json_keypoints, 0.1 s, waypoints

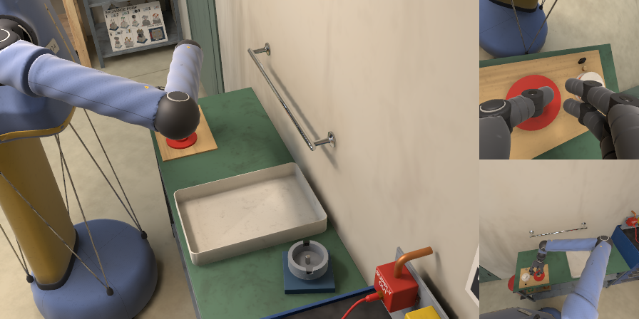R 467 78 126, -34 36 -87, 3 93 37, 13, tips 0 -18 176, 15 17 178, -15 17 178. Base. Camera 784 -1606 1281, -4 77 -64, 100 -1 -7
{"arm": {"points": [508.6, 35.9, 229.9, 467.0, 63.2, 119.5, 467.9, 93.7, 131.6], "thumb": [0.0, -18.4, 176.5], "index": [15.2, 17.0, 177.7], "middle": [-15.2, 16.7, 177.7]}, "base": [0.0, 0.0, 0.000]}

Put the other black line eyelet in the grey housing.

{"arm": {"points": [492.0, 84.7, 213.2, 437.9, 113.5, 108.7, 438.2, 144.2, 122.4], "thumb": [0.0, -19.2, 176.8], "index": [15.2, 17.3, 177.8], "middle": [-15.2, 16.3, 177.4]}, "base": [-0.2, 0.7, 0.000]}
